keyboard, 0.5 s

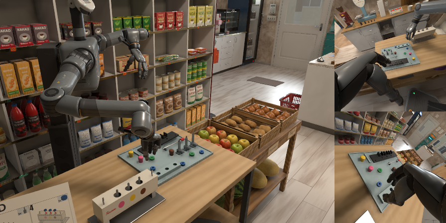R -78 626 985, -1 100 0, 36 1 93, 35, tips 17 21 124, 26 73 125, 6 73 125, -13 40 66. L -193 396 1465, -34 92 -18, -80 -19 56, 96, tips 17 13 122, 29 -106 123, 6 -107 125, -18 -107 121. Base. Camera 1616, 0 40 92, 100 0 0

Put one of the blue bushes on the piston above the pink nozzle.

R> d8 f59 w49
